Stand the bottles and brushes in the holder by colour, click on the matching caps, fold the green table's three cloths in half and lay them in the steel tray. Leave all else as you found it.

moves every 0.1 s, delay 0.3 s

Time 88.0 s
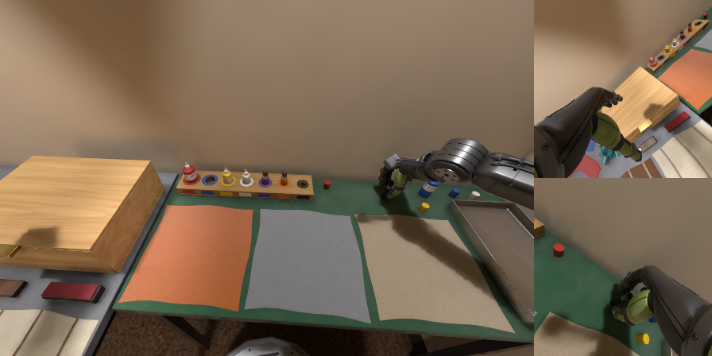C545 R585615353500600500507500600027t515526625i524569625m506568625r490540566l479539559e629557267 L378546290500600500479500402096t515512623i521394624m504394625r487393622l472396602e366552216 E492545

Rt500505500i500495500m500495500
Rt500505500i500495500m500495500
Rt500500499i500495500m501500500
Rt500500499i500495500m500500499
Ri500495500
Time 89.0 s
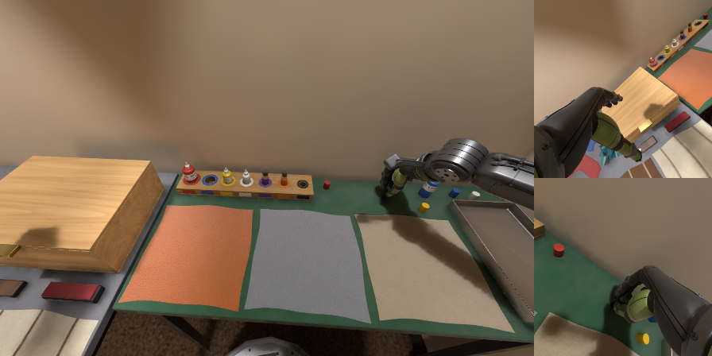C545 R585615353500600500507500600011t515532624i524555626m506561625r490540566l479539559e629557267 L378546290500600500479500402096t515512623i521394624m504394625r487393622l472396602e366552216 E492545

Ri499496499m500495498r500500497
Rr500500497l501501498
Rl501501498
R500498500t500508498r500500497l501501498
R500490500l500500498
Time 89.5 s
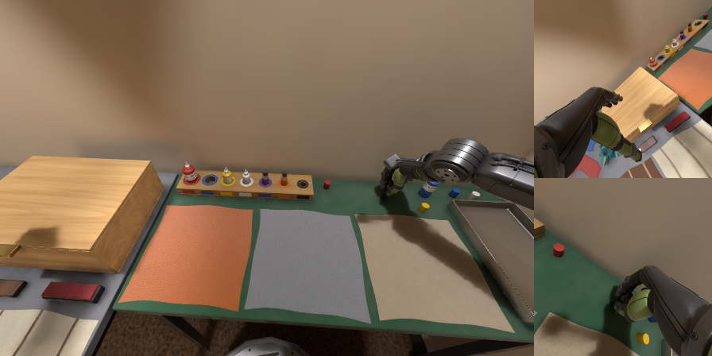C545 R585615353500600500507500600008t515534624i524555625m506561625r490540563l479539557e629557267 L378546290500600500479500402096t515512623i521394624m504394625r487393622l472396602e366552216 E492545

R500481500m500495498r500501497l500500498
R496475500m500494498l500500498
R490473501r500501498l500501498
R479480502500498500500t501509497r500501498
R469490504l500501499
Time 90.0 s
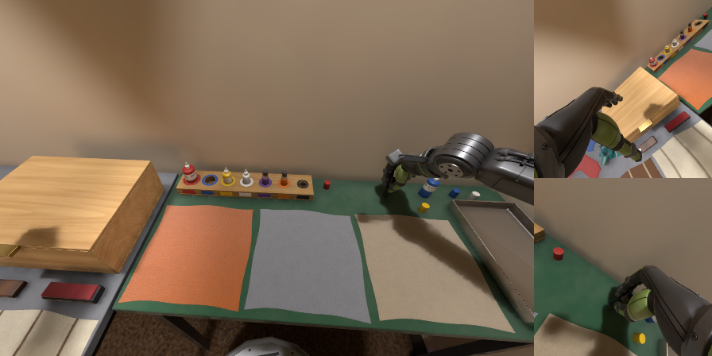C545 R585610353500600500507500600008t515534624i523554625m506561625r490540559l479540553e629556267 L378546290500600500479500402096t515512623i521394624m504394625r487393622l472396602e366552216 E492545

R464496505500498500500r500501499e490499527
R462499505500497500500e488498528
R463500504500497500500t501510497m499494497r499501499e486499528
R464500504499498500500r499501499
R464499504500498500500m499493497
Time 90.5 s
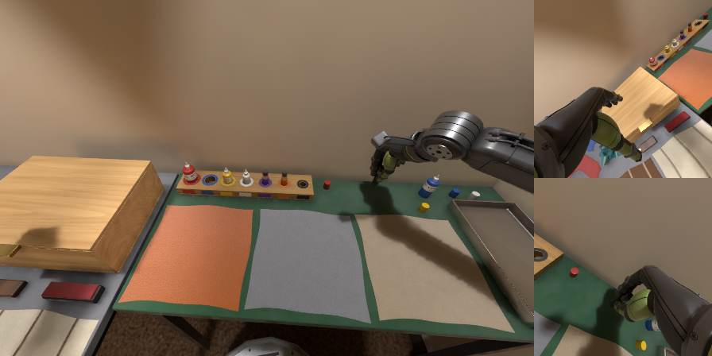C545 R572602355500600500504500600008t515534624i523554625m507560625r490542557l478542551e626556276 L378546290500600500479500402096t515512623i521394624m504394625r487393622l472396602e366552216 E492545

R464499504500497500500
R463499504500497500500
R463499505500498500500t500508498i500497499m500495498
R463500504500498500500t500507498i500498499
R465500504500498500500e476498524
